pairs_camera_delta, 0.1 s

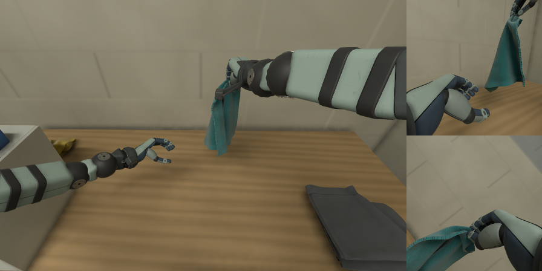R 80 -153 556, -8 26 96, -14 -96 25, 0, tips 15 40 101, 17 52 106, 2 49 105, -11 44 102. L -114 61 650, 83 37 42, -9 82 -56, 40, tips 12 -13 105, 17 -65 105, 4 -66 105, -10 -66 103. Base. Head 0 40. Camera 731, 0 -76 -65

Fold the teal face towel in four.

R: position x=+0 y=+0 z=+0 rotation rx=+0.0 ry=+0.0 rz=+0.0 thumb thumb_x=+2 thumb_y=+25 thumb_z=-17 index index_x=+0 index_y=-24 index_z=-11 middle middle_x=+1 middle_y=-10 middle_z=-5 ring ring_x=+0 ring_y=+0 ring_z=+0 | L: position x=+0 y=+0 z=+0 grip=-1 thumb thumb_x=+0 thumb_y=+0 thumb_z=+0 index index_x=+0 index_y=+1 index_z=+0 middle middle_x=+0 middle_y=+0 middle_z=+0 ring ring_x=+0 ring_y=+0 ring_z=+0
